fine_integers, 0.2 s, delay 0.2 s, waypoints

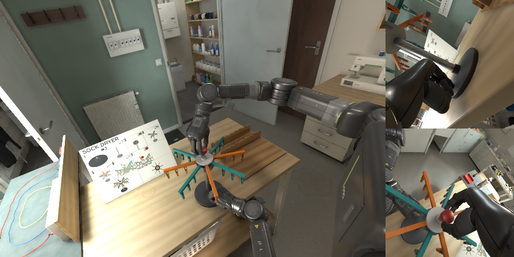R 502 -68 289, 0 0 -100, -6 100 0, 27, tips 15 25 124, 24 67 125, 6 67 125, -10 42 56, -22 42 51. L 459 -30 20, 63 22 -74, -75 41 -52, 0, tips 21 -44 80, 17 -50 125, 6 -43 75, -10 -40 66, -22 -38 60. Base. Camera 168 351 758, 55 -62 -56, -81 -57 -15
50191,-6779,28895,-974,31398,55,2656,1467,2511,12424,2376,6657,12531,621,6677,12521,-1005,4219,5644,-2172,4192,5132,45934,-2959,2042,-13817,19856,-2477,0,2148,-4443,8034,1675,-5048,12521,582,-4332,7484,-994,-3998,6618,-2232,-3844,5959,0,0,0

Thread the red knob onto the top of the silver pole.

50099,-6637,27809,-838,31409,39,1208,1491,3508,12219,2290,6178,12421,619,6187,12408,-966,4100,5741,-2106,4106,5222,45835,-2776,1154,-13948,19935,-2427,0,2045,-4364,8009,1776,-4745,12320,573,-4334,7560,-1006,-4015,6589,-2230,-3844,5951,-20,-12,-3
